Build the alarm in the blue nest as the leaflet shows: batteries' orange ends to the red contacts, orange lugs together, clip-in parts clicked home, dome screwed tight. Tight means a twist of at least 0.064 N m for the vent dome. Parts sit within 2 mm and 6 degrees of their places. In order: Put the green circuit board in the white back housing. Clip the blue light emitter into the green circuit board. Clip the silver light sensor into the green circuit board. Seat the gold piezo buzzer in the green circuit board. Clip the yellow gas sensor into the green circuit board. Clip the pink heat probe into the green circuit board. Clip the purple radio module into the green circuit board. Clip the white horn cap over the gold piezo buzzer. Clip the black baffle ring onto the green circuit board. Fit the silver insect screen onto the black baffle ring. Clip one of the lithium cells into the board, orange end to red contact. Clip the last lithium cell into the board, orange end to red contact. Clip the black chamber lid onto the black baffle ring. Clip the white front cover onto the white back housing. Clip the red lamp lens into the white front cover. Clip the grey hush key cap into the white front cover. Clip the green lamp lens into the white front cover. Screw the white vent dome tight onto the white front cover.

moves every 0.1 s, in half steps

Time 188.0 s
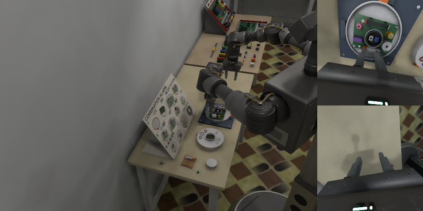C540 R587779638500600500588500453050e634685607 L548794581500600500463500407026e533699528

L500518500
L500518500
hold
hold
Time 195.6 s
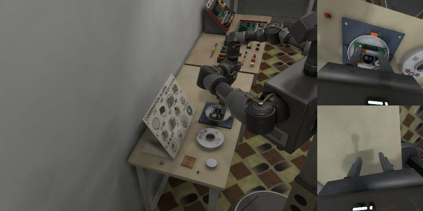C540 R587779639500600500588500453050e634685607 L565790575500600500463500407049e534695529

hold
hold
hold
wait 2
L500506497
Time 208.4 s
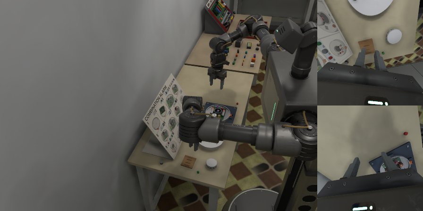C540 R561779620500600500576500435064e613684634 L511779494500600500562500421026e506684439

R515500506500502500500 L501500506 B501500503
R511500504500502500500 L501500504 B500500502
R508500503 L501500504
R506500501500502500500 L502498502500502500500
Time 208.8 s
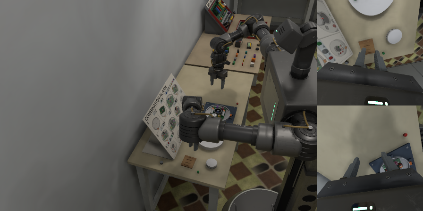C540 R562779620500600500575500434064e615684634 L511779494500600500562500421026e506684439

R506498501 L503498504
hold
hold
hold
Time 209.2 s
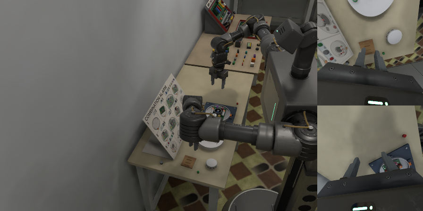C540 R563779621500600500575500434064e615684634 L511778495500600500561500421026e506684440

hold
E492500
E469498
E435496
E402494
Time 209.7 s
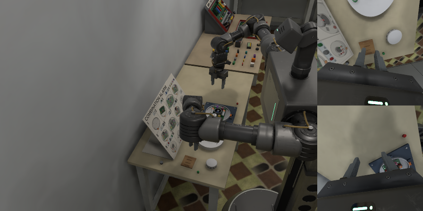C540 R563779621500600500575500434064e615684634 L511778495500600500561500421026e506684440

E380493
E373492
E384493
E411494
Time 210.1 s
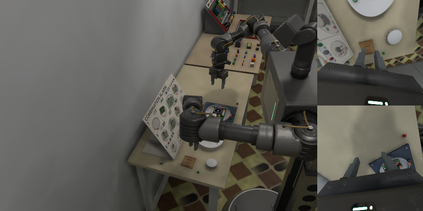C540 R563779621500600500575500434064e615684634 L511778495500600500561500421026e506684440

hold
hold
hold
hold
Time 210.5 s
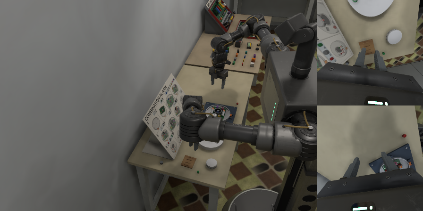C540 R563779621500600500575500434064e615684634 L511778495500600500561500421026e506684440

hold
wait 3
R484500501
R453500503500502500500
R418496504498504499500
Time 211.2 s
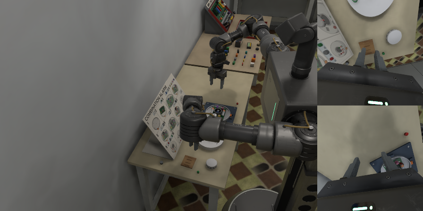C540 R559779621500600500575500433064e612684634 L512778495500600500561500421026e506684440

R392492503498506499500e401496492
R388486500500506500500e396490486
R407482499502504501500e413490486
R445488497502502501500e448494489
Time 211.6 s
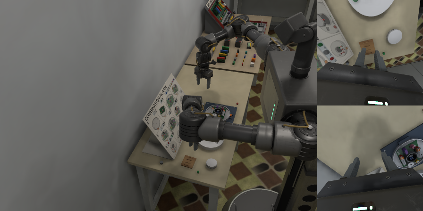C540 R538777621501600499572499431064e592683631 L511779495500600500561500421026e506684440

R478494499
hold
hold
R500500500
